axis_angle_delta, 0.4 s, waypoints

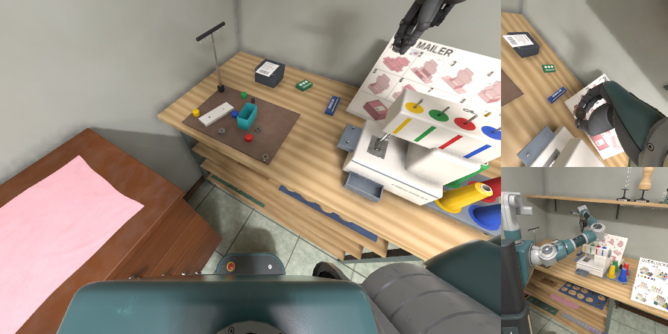R 607 -392 340, 0 -1 -100, 97 -24 0, 19, tips 15 27 125, 24 63 125, 6 60 125, -10 43 57, -22 42 51. Base. Head 0 59. Camera 121 -5 542, 52 0 -86, 0 -100 0

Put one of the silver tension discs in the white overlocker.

position: -0.1 0.0 0.0; rotation: -0.98 0.21 -0.07 0.1; gripper: 0.4; thumb: 0.1 0.9 -0.2; index: -0.1 -0.5 -0.1; middle: 0.0 -0.3 -0.1; ring: 0.0 0.0 0.0; little: 0.1 -0.1 0.0
base: -0.7 1.9 -10.9
